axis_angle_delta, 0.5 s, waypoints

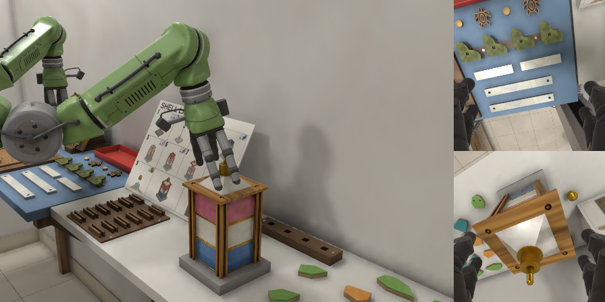R 562 -283 240, 25 -4 -97, 19 98 0, 126, tips 19 -73 147, 18 71 147, -18 71 148, -18 -71 148. L 359 401 224, 0 0 -100, 0 -100 0, 126, tips 18 74 147, 18 -74 147, -18 -74 147, -18 74 147. Base. Camera 158 -1080 561, 45 84 -30, 88 -47 1

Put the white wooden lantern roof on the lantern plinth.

right position: 0.0 -0.3 2.3; gripper: 10.7; thumb: 0.0 1.3 0.0; index: 0.0 -1.0 -0.1; middle: 0.0 -1.0 -0.1; ring: 0.0 0.9 -0.1
left position: 0.0 0.0 0.0; rotation: -0.11 0.99 -0.01 0.1
base: 0.0 0.0 0.0
